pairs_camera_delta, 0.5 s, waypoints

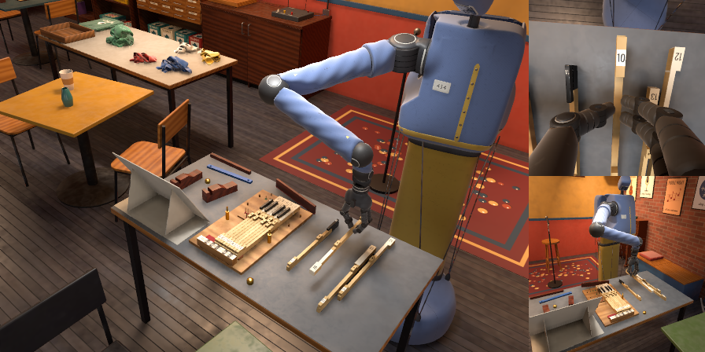R 364 202 1888, -2 84 55, 78 36 -52, 6, tips 0 -14 176, 15 14 177, -15 15 178. Base. Camera 1293, 2 -84 -55

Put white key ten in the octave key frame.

position x=-96 y=-14 z=-2 rotation rx=+0.7 ry=-28.3 rz=-19.3 grip=-6 thumb thumb_x=+0 thumb_y=+21 thumb_z=-11 index index_x=+0 index_y=-17 index_z=-7 middle middle_x=+0 middle_y=-18 middle_z=-8 | base forward=+0 left=+0 turn_left=+0.0
